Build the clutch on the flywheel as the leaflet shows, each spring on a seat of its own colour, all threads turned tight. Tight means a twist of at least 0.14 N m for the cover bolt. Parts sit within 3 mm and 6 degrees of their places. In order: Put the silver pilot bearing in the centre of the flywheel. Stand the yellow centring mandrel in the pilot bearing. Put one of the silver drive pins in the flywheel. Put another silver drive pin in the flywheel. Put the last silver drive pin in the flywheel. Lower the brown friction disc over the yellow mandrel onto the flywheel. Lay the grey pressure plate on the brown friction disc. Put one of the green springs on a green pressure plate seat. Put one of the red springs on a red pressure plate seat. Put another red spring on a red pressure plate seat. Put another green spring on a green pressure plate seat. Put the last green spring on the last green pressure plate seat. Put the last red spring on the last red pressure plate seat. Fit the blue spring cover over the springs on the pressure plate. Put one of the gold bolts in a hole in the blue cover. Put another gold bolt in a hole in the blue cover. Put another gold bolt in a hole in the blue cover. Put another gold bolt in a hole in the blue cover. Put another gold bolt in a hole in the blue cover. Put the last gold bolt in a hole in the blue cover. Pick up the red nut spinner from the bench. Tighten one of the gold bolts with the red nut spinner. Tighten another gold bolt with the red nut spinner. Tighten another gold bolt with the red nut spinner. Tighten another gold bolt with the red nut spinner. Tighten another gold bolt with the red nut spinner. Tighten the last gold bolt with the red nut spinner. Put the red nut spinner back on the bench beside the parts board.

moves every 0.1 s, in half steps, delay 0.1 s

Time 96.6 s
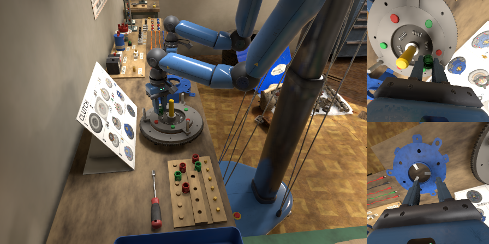C538 R486644541500600500496500400042e564599530 L475650464501600499416500445025e549592435

L483506536
L493510511
L500508500
hold
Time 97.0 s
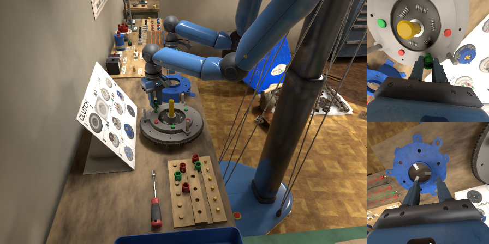C538 R486644541500600500496500400042e564599530 L470651474500600500416500445025e543588440

hold
hold
hold
hold
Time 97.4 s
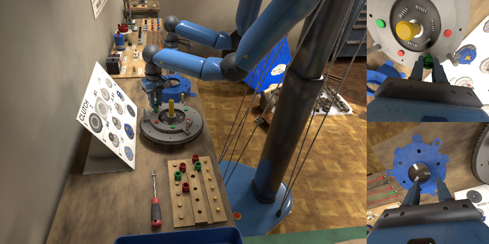C538 R486644541500600500496500400042e564599530 L470652473500600500416500445025e543588440

hold
hold
L500502500
L500506500
